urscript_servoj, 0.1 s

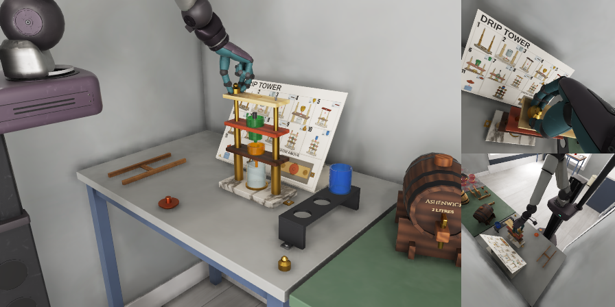R joints 23 34 23 115 68 -14 -70, 548 -29 297, 0 1 -100, 99 -17 0, 18, tips 13 28 124, 24 61 125, 6 62 124, -10 41 58, -21 40 52. Torso joints 859. Base. Camera -166 -886 526, 58 73 -36, 77 -64 -4
servoj([0.4042, 0.6020, 0.4002, 2.0133, 1.1833, -0.2522, -1.2226])
rq_move(207)
set_thumb([0.013, 0.028, 0.124])
set_index([0.024, 0.061, 0.125])
set_middle([0.006, 0.062, 0.124])
set_ring([-0.010, 0.041, 0.058])
set_little([-0.021, 0.040, 0.052])
set_torso([0.859])
set_base([0.000, 0.000, 0.0000])

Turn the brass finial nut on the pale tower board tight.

servoj([0.2012, 0.6376, 0.3702, 1.9323, 1.6766, -0.6785, -1.0670])
rq_move(246)
set_thumb([0.019, 0.050, 0.117])
set_index([0.022, 0.054, 0.123])
set_middle([0.006, 0.056, 0.122])
set_ring([-0.011, 0.041, 0.057])
set_little([-0.021, 0.041, 0.052])
set_base([0.000, 0.000, -0.0001])
